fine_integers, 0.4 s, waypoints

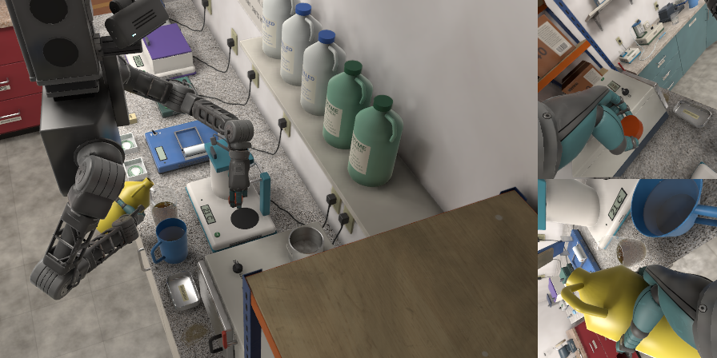R 53 134 194, -28 96 -1, 45 13 -88, 96, tips 4 -8 121, 22 118 116, 4 119 118, -11 120 114. L 411 -90 376, 0 0 -100, 16 99 0, 37, tips 15 -20 124, 24 -72 125, 5 -72 125, -11 -43 56. Base. Camera 210 -1379 1813, 16 68 -72, 98 -21 2
5342,13382,19377,-14626,-5926,-1572,9600,390,-840,12136,2171,11830,11597,420,11873,11839,-1093,12036,11405,41146,-8963,37631,-2561,-31295,-64,3699,1497,-2007,12398,2403,-7240,12514,495,-7173,12526,-1068,-4273,5575,0,0,0

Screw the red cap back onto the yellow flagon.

5341,13423,19567,-14678,-5798,-1432,9600,1518,3997,12041,1986,8723,12372,426,9611,12305,-1251,10891,11875,41149,-8946,37638,-2561,-31295,-66,2195,2056,-7107,9999,2009,-4248,11404,538,-4615,11378,-1020,-4250,5611,-4,12,1
